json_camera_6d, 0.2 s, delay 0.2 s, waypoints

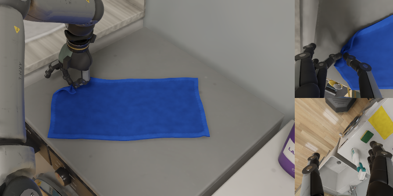R 272 328 360, -5 71 70, 1 -70 71, 126, tips 0 -75 145, 23 74 147, 0 74 147, -23 74 147. L -217 -47 1131, -21 63 75, 86 48 -17, 1, tips 0 7 146, 23 -77 145, 0 -12 148, -23 -77 145. Camera 1656, 5 -71 -70
{"right": {"position": [0.272, 0.328, 0.360], "rotation": [-0.999, -0.045, -0.024, 0.015, -0.701, 0.713], "gripper": 0.126, "thumb": [0.000, -0.075, 0.145], "index": [0.023, 0.074, 0.147], "middle": [0.000, 0.074, 0.147], "ring": [-0.023, 0.074, 0.147]}, "left": {"position": [-0.217, -0.047, 1.131], "rotation": [0.466, -0.606, 0.645, 0.860, 0.482, -0.169], "gripper": 0.001, "thumb": [0.000, 0.007, 0.146], "index": [0.023, -0.077, 0.145], "middle": [0.000, -0.012, 0.148], "ring": [-0.023, -0.077, 0.145]}}

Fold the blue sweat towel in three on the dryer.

{"right": {"position": [0.272, 0.328, 0.360], "rotation": [-0.999, -0.045, -0.023, 0.015, -0.702, 0.712], "gripper": 0.126, "thumb": [0.000, -0.075, 0.145], "index": [0.023, 0.074, 0.147], "middle": [0.000, 0.074, 0.147], "ring": [-0.023, 0.074, 0.147]}, "left": {"position": [-0.218, -0.050, 1.133], "rotation": [0.395, -0.632, 0.666, 0.887, 0.452, -0.097], "gripper": 0.000, "thumb": [0.000, -0.007, 0.138], "index": [0.023, -0.081, 0.144], "middle": [0.000, 0.012, 0.135], "ring": [-0.023, -0.081, 0.143]}}
